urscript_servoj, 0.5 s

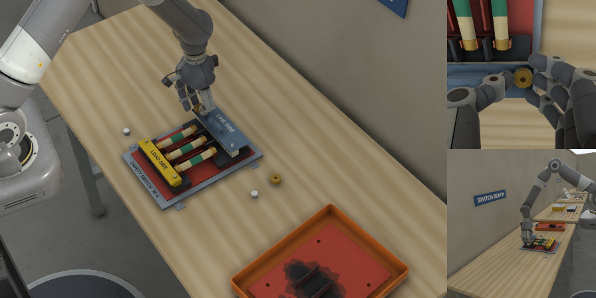R joints -16 45 2 102 -13 38 -85, 582 168 953, 0 0 -100, -10 99 0, 24, tips 0 -22 175, 30 17 176, 0 25 178, -30 17 176. Torso joints 909. Base. Camera 136 -1093 2293, 25 61 -75, 91 -42 -4
servoj([-0.2778, 0.7913, 0.0429, 1.7813, -0.2257, 0.6595, -1.4859])
rq_move(215)
set_thumb([0.000, -0.022, 0.175])
set_index([0.030, 0.017, 0.176])
set_middle([0.000, 0.025, 0.178])
set_ring([-0.030, 0.017, 0.176])
set_torso([0.909])
set_base([0.000, 0.000, 0.0000])

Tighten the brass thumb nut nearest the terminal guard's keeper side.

servoj([-0.5118, 0.8068, -0.2481, 1.7879, 0.1512, 0.6782, -0.6034])
rq_move(239)
set_thumb([0.000, -0.015, 0.172])
set_middle([0.000, 0.016, 0.176])
set_base([0.000, 0.000, -0.0002])
